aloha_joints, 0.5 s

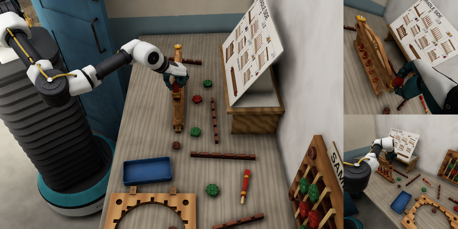R joints 1 69 98 61 -58 12, 460 -540 244, 0 -1 -100, 100 -6 0, 25, tips 15 26 124, 24 66 126, 6 65 125, -10 40 59, -21 40 54. Torso joints 448. Base. Camera 12 -1303 1024, 33 60 -73, 84 -54 -6
[0.026, 1.205, 1.705, 1.068, -1.015, 0.213, 0.26, 0.015, 0.026, 0.124, 0.024, 0.066, 0.126, 0.006, 0.065, 0.125, -0.010, 0.040, 0.059, -0.021, 0.040, 0.054, 0.448, 0.000, 0.000, 0.000]

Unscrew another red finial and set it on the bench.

[0.437, 1.035, 1.314, 1.445, -1.454, -0.879, 0.10, 0.016, 0.034, 0.122, 0.023, 0.055, 0.123, 0.005, 0.057, 0.122, -0.011, 0.042, 0.057, -0.021, 0.041, 0.052, 0.448, 0.000, 0.000, 0.000]
